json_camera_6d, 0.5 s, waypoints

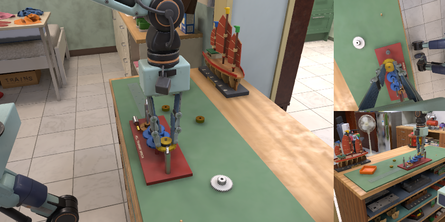R -3 57 634, 2 86 51, -97 15 -21, 27. Base. Camera 465, -2 -86 -51
{"arm": {"position": [-0.003, 0.057, 0.634], "rotation": [0.260, 0.483, -0.836, -0.965, 0.149, -0.214], "gripper": 0.027}, "base": [0.000, 0.000, 0.000]}

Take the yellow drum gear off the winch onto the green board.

{"arm": {"position": [0.032, 0.011, 0.614], "rotation": [0.260, 0.483, -0.836, -0.965, 0.150, -0.213], "gripper": 0.019}, "base": [0.000, 0.000, 0.000]}
